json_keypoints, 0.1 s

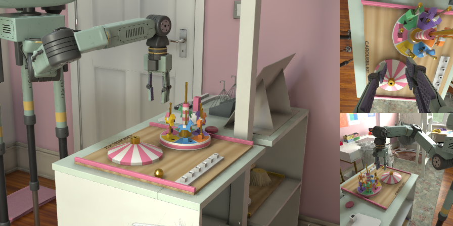R 575 227 948, 0 1 -100, 95 32 1, 42. Base. Camera 1714 -915 1364, -66 70 -28, 72 69 1
{"arm": {"points": [574.6, 225.8, 1068.3, 545.4, 217.5, 948.1, 604.1, 237.3, 948.5]}, "base": [0.0, 0.0, 0.000]}

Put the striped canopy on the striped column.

{"arm": {"points": [583.0, 179.6, 1046.3, 548.1, 166.0, 926.4, 616.2, 195.2, 926.2]}, "base": [-0.2, 0.1, 0.000]}
